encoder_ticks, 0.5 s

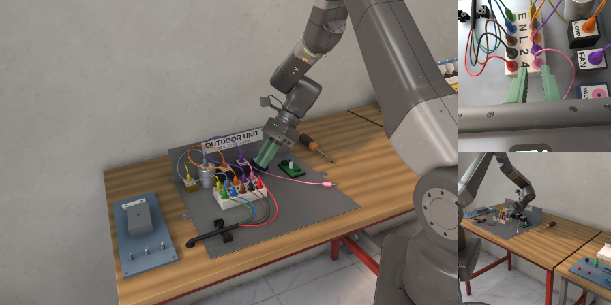R joints 44 52 75 45 67 -113, 503 -286 858, 39 54 -75, 73 -67 -10, 19. Torso joints 438. Base. Camera 168 496 1333, 43 -78 -46, -89 -44 -10
2546,2640,2906,2564,2814,764,19,438,0,0,2048

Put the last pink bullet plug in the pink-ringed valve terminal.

2486,2585,2894,2214,2990,1202,19,438,0,0,2048
